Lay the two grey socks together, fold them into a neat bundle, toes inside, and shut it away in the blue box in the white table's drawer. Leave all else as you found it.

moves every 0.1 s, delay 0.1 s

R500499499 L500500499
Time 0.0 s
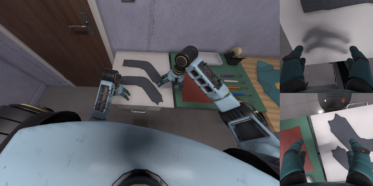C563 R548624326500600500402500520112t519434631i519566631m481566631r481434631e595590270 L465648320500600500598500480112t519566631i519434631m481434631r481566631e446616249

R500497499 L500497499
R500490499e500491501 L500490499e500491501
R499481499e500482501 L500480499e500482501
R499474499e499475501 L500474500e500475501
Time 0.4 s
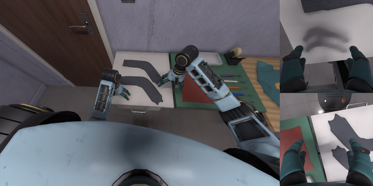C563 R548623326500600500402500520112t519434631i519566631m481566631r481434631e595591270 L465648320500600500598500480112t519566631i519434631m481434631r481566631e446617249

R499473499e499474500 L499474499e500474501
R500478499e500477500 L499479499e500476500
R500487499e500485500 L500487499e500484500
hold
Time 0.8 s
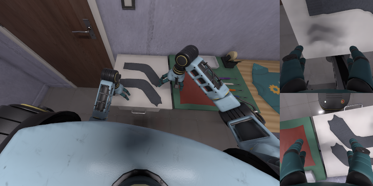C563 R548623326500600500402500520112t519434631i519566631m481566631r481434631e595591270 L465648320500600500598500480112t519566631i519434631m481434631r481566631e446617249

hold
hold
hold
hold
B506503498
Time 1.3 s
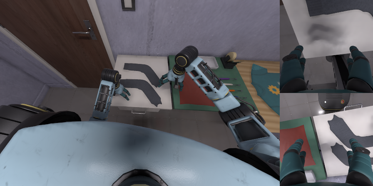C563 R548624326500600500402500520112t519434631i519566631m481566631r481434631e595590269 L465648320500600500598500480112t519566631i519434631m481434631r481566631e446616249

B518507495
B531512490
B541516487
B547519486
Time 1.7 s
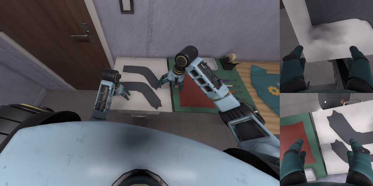C563 R547623327500600500402500520112t519434631i519566631m481566631r481434631e595590270 L465648321500600500598500480112t519566631i519434631m481434631r481566631e446616249

B549520486
B545518486
B537515488
L500498496 B525510492
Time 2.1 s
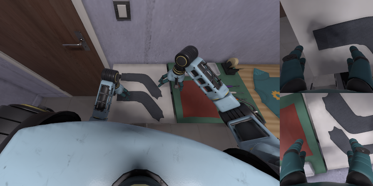C564 R548624325500600500402500520112t519434631i519566631m481566631r481434631e595590266 L465649319500600499598500480112t519566631i519434631m481434631r481566631e447616246

B512505497
hold
hold
hold
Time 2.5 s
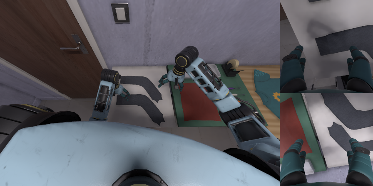C563 R547624325500600500402500520112t519434631i519566631m481566631r481434631e595590269 L465648319500600500598500480112t519566631i519434631m481434631r481566631e446616248

hold
hold
hold
hold
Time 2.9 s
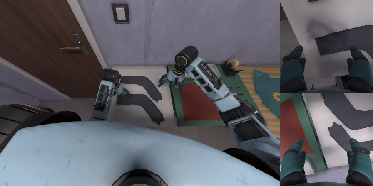C563 R548624326500600500402500520112t519434631i519566631m481566631r481434631e595590269 L465649320500600500598500480112t519566631i519434631m481434631r481566631e446616249

hold
R497505499500505500500t500511500i500490500m500490500r500510500e500498502 L500500510500499500500t500489500i500511500m500511500r500489500
R493512500500510500500t500512500i500488500m500488500r500512500e501497502 L500502522500497500500t500488500i500512500m500512500r500488500
R490519500500516500500t500511500i500489500m500489500r500511500e501497502 L499503534500496500500t500489500i500511500m500511500r500489500
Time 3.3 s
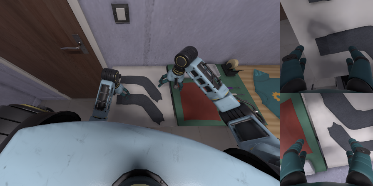C563 R547625326500600500403500523105t519440632i519561632m481561632r481439632e595590270 L465649322500600500598500480105t519560632i519439632m481439632r481561632e446616251

R489522500501518501500t500510499i500490499m500490499r500510499e500499501 L499503539500496499500t500489500i500511500m500511500r500489500
R488524499501520501500t500511500i500489500m500489500r500511500e496504499 L499502542501495499500t500489500i500511500m500511500r500489500
R488524499501520501500t500511500i500489500m500489500r500511500 L499502544501495499500t500489500i500511500m500511500r500489500
R487524499500521501500t500512500i500489500m500489500r500511500 L499502546501495499500t500489500i500511500m500511500r500489500
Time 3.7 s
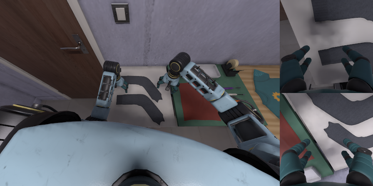C563 R543633326500600500410500544078t519454631i519548631m481548631r481452631e594590270 L464650336501600499599499486078t519546631i519452632m481452632r481548631e449615262

R487524499501521500500t500512500i500489500m500489500r500511500 L499502547501495500500t500489500i500511500m500511500r500489500
R487525499501521500500t500512500i500489500m500489500r500511500 L499503547501495500500t500489500i500511500m500511500r500489500
R488525499501521500500t500512500i500489500m500489500r500511500 L499504545502495500500t500488500i500511500m500511500r500489500
R488526499501520501500t500505500i500488500m500488500r500512500 L499507541502495499500t500489500i500512500m500512500r500488500
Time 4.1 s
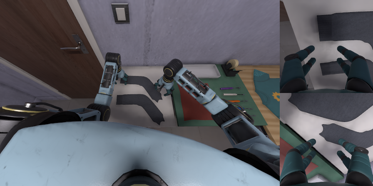C563 R539642326500600501425499566051t519468631i519536631m481536631r481464631e590594269 L464651352501600498600499492052t519533631i519464632m481464632r481536632e451611277

R488528500501520501500t500505500i500493500m500493500r500507500 L499511536502496499500t500494500i500507500m500507500r500493500
R489532499501518501500t500504500i500494500m500494500r500506500 L499517526502497499500t500497499i500506499m500506499r500494499
R491534499501515500500t500505499i500494499m500494499r500506499 L499522515t500496499i500505499m500505499r500495499
R494534499501509500500t500514495i500479493m500479493r500521493 L499523506501499500500t500491498i500513497m500513497r500487497
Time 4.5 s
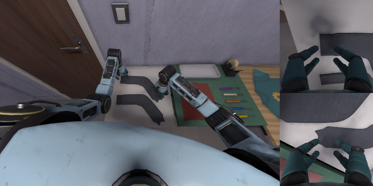C563 R534652326499600501442499582036t519475631i519527632m481527632r481473632e585598267 L464656364502600499600498497035t519525631i519473631m481473631r481527631e452605288

R497531498501505500500t500501500i500498500m500498500r500502500 L500522501t500497499i500505499m500505499r500495499
R499525499t500497501 L500517500t500503501i500499501m500499501r500501501
R500519499 L500513499t500505501i500495501m500495501
R500511499 L500508499r500504501
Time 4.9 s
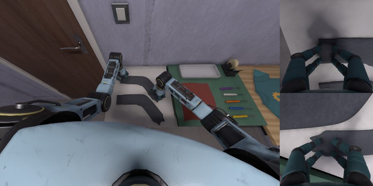C563 R533663326499600501448499585027t519478631i519521631m481521631r481479631e581601265 L464664366502600499600498497027t519522631i519479631m481479631r481521631e452604290

Ri500502500m500502500r500498500
hold
Rr500498500
Ri500501500m500501500
R500501499i500502500
Rm500502500 Lt500501500
Rt500499501r500497501 Lr500502500
Lt500501501i500499501
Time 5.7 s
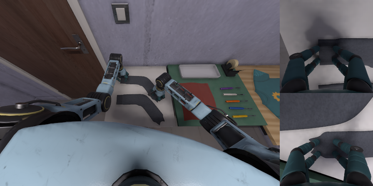C563 R533665326499600502448498585031t519477631i519524631m481524631r481477631e581601265 L464665366502600500600498497031t519524631i519476631m481476631r481523631e452604290

Rt500504500i500496500m500496500r500503500 Lt500496500i500504500m500504500r500496500
R499501500t500505500r500504500 L501501499
R499501501t500505500r500504500 L502502499t500495500i500505500m500504500
R498501503t500505500i500496500m500496500r500504500 L503502499t500495500i500505500m500504500r500496500
R498501503t500505500i500496500m500496500r500504500 L503502499i500504500m500504500r500496500
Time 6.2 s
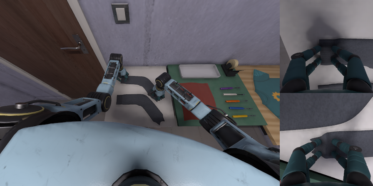C563 R533665327499600502448498585023t519481631i519521631m481521631r481480631e580601266 L464665366502600500600498497023t519520631i519480631m481480631r481520631e452604290

R498501503t500505500i500496500m500496500r500504500 L504502499t500496500i500505500m500504500r500496500
R498501503t500504500i500496500m500496500r500504500 L504502499t500496500i500505500m500504500r500496500
R498501503t500504500i500496500m500496500r500504500 L504502499t500496500m500504500
R498501503t500504500i500496500m500496500r500504500 L504502499t500496500i500505500m500504500r500497500
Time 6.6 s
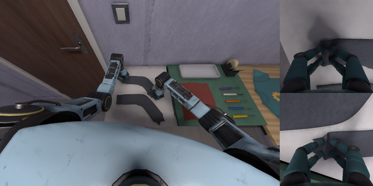C563 R532665328499600502448498585012t519487631i519516631m481516631r481485631e579601267 L466665366502600500600498497012t519514631i519485631m481484631r481515630e453604291

R498501503t500504500i500496500m500496500r500504500 L504502499t500496500i500504500m500504500r500497501
R498501503t500504501m500496501r500498501 L503502498t500497501i500504500m500504500
R498501503t500504501i500497501m500496501 L503502498t500497501i500505500m500504500r500498501
Rt500504501i500497501m500496501 Lt500497501i500505500m500504500r500497501
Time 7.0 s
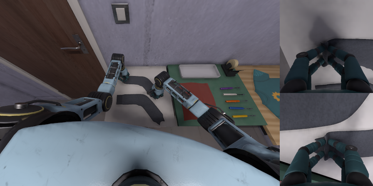C563 R532665329499600502448498585003t519492631i519512630m481511631r481487631e578601268 L467665366502600500600498497004t518510631i519489631m481488631r481510630e454604291

Rt500505500i500496500m500495500r500498500 L501502499t500496500i500505500m500505500r500497501
Rt500501500i500494500m500494500 Lt500495500i500506499m500505500r500496500
Rt500501499i500493499m500494499 Lt500497500i500507499m500506500r500495500
Ri500498499m500494500 L500503499t500500499i500503499m500507499r500495500
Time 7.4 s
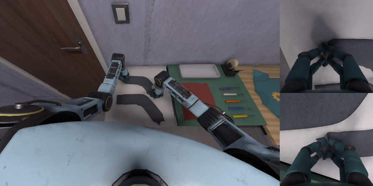C563 R531665330499600502448498585001t519493632i519511632m481506632r481485631e578601268 L468665366502600500600498497001t519507632i519490633m481490632r481508631e454604291

Rt500504499i500496498m500498499r500501500 Lt500500499m500508498r500494499
Rt500508496i500490495m500493496r500508497 Lt500495498i500508497m500507497r500495498
Rt500512495i500483493m500488493r500514495 Lt500491497i500514494m500513494r500489495
R500498500t500513494i500480491m500485492r500516494 L500499499t500487495i500519491m500519491r500484492
R500487500r500515494 L500487499t500487494i500521490m500520490r500482491
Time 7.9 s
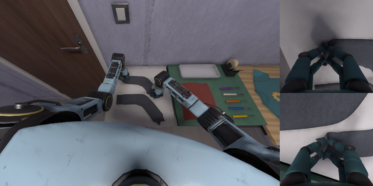C563 R531665330499600502448498585001t519493632i519510632m481503631r481486630e578601268 L468665366502600500600498497000t518507632i519491632m481491633r481508632e454603291

R500475498i500481491 L500474496
R501462493500499500500 L500461489
R501460483 L500459477500499500500
R503468467499498500500 L500469460500498500500
